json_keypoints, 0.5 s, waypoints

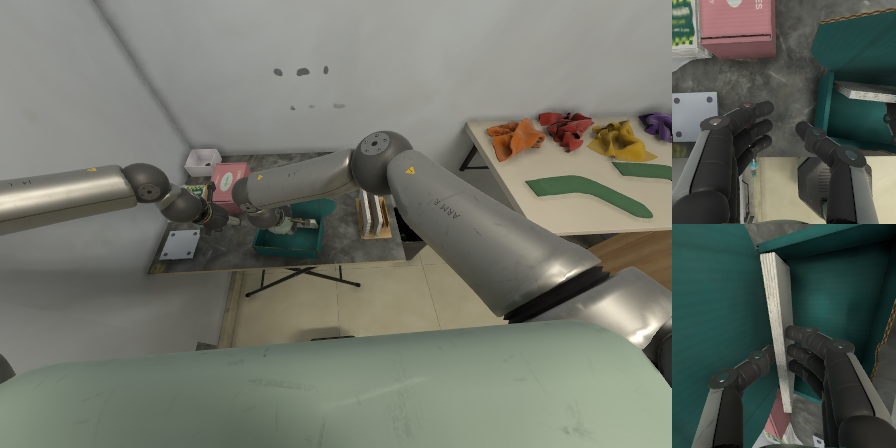R 569 127 108, 49 -9 -87, -85 15 -50, 8, tips 0 -15 144, 23 10 146, 0 11 146, -23 11 146. L 544 316 152, 41 2 -91, -12 -99 -8, 26, tips 0 23 145, 23 -20 146, 0 -21 146, -23 -21 147. Camera 125 -2 752, 54 -4 -84, -8 -100 0
{"right": {"points": [509.9, 137.8, 212.5, 580.5, 125.3, 115.2, 556.8, 129.6, 101.5], "thumb": [0.0, -14.8, 144.0], "index": [23.0, 9.9, 146.4], "middle": [0.0, 10.5, 145.9], "ring": [-23.0, 10.8, 146.3]}, "left": {"points": [495.7, 312.8, 261.4, 541.8, 292.9, 150.0, 547.2, 338.4, 153.6], "thumb": [0.0, 22.7, 144.8], "index": [23.0, -20.4, 146.2], "middle": [0.0, -20.9, 146.4], "ring": [-23.0, -21.2, 146.8]}}

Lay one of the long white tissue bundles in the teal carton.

{"right": {"points": [511.1, 137.5, 204.0, 578.6, 125.9, 105.0, 561.6, 128.9, 95.0], "thumb": [0.0, -7.8, 141.2], "index": [23.0, 5.1, 144.5], "middle": [0.0, 7.0, 144.4], "ring": [-23.0, 7.6, 145.1]}, "left": {"points": [495.7, 312.9, 261.4, 541.8, 293.0, 150.0, 547.2, 338.6, 153.6], "thumb": [0.0, 22.6, 144.6], "index": [23.0, -20.5, 146.1], "middle": [0.0, -20.8, 146.4], "ring": [-23.0, -21.2, 146.9]}}
